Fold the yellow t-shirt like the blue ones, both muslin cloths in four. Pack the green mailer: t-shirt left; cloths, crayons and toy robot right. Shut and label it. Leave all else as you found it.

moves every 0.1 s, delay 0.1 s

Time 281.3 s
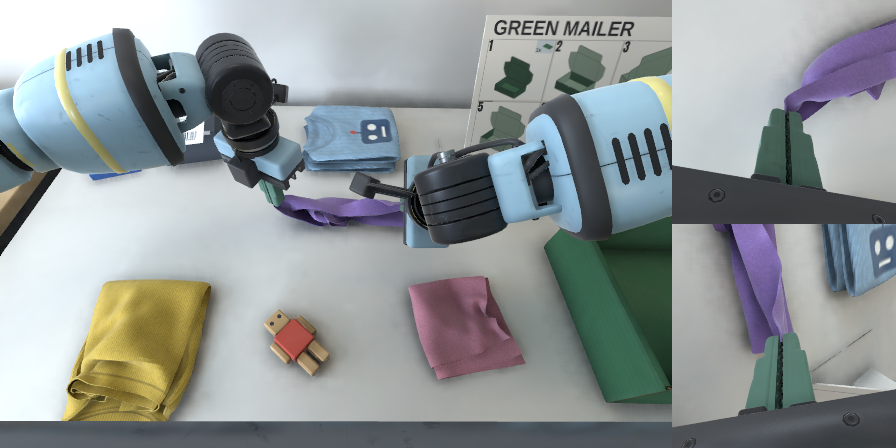C555 R529600333501579562501438579002e598525290 L477602336505600507584500446001e406549295 E500554

R497484498497500500500 L496482496504514503500
R497484497497500500500 L496482496503513503500
R497483497496500500500 L496482495503513503500
R498483496496500499500 L496482495503514504500
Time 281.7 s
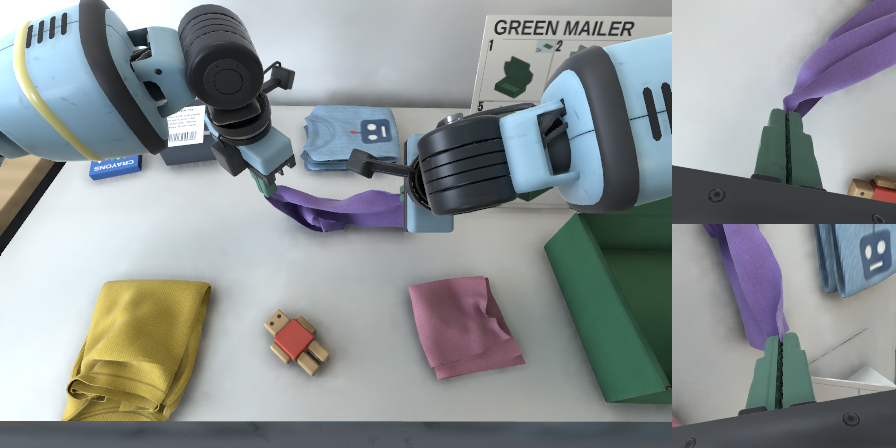C555 R527593332500582557501443582002e598520289 L475594334503599512571507430001e404545294 E500554

R497483496497500499500 L496483495503514504500e494486498
R497483496497500500500e498487496 L495482495504514503500
R497481496497500500500e499486495 L495481494504513503500
R496480496496500500500e500486495 L496479494503513503500
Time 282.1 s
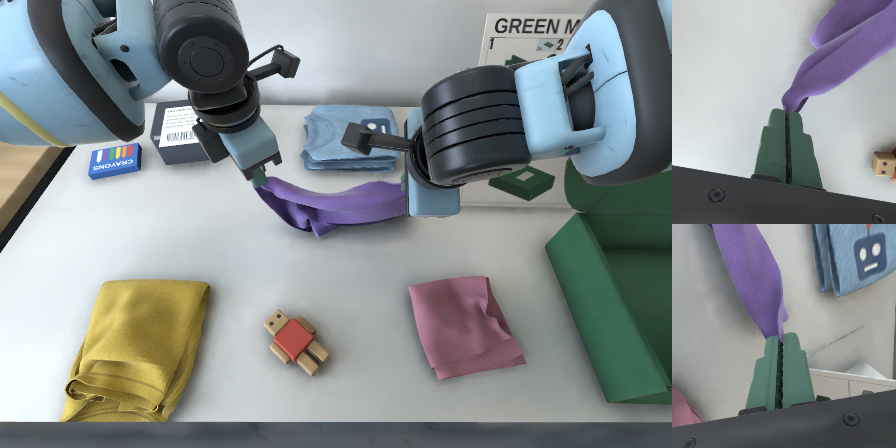C555 R526585330501585553501447585002e598514287 L473586331501598517554514417001e401539293 E500554

R496481495496500500500 L496479494503513503500
R496479495496500500500 L495477494503513503500
R496478495496500500500 L494477493503512503500
R496476494496500500500 L495476493504511503500
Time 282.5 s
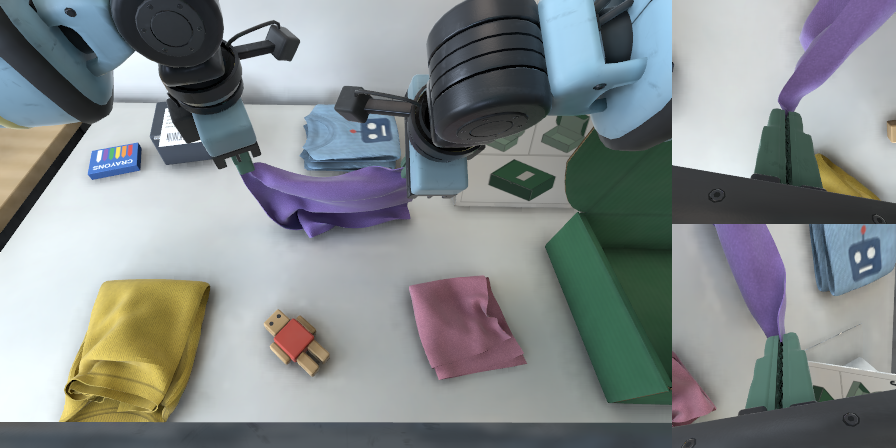C555 R524574327500588547501453588002e597508285 L471575328500597523534521409001e398533291 E500554

R496475493495500500500 L495475492504510504500
R496474493495500500500 L494474491503511504500
R495474493496500500500 L494473491503511503500
R495473492496500500500e495485494 L494473491503510503500e493483493
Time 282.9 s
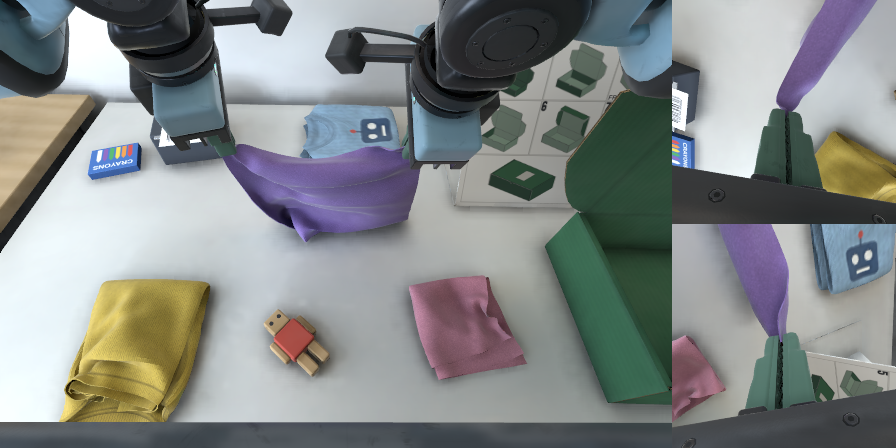C555 R522565324500591542501458591002e597504283 L468565325499596527520527406001e396528289 E500554

R495473492496500499500e495485494 L494473491503510503500
R495475492496500500500e496494498 L495476491503509503500
R496479493497501500500e498502502 L496480492503508502500
R498483495497501500500e498501502 L497483495502506502500
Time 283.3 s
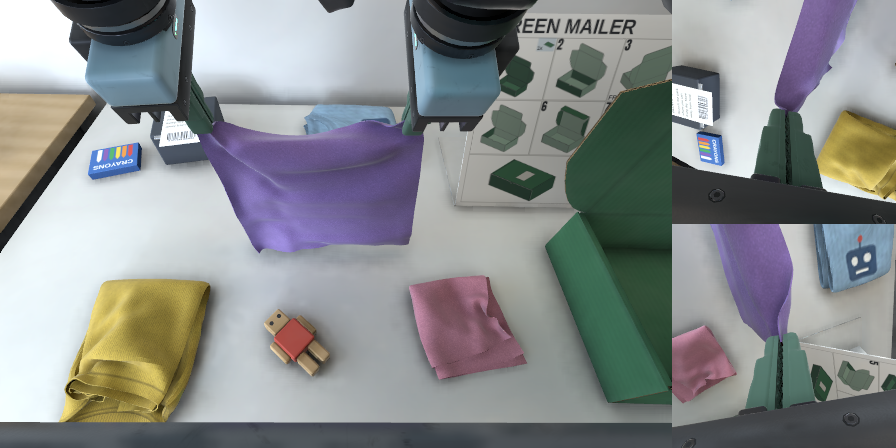C555 R520552320500593536501464593002e595500282 L466553321500594533504533406001e392521286 E500554

R498487496 L497487496501505501500
R499494498 L499493498
hold
L500500500
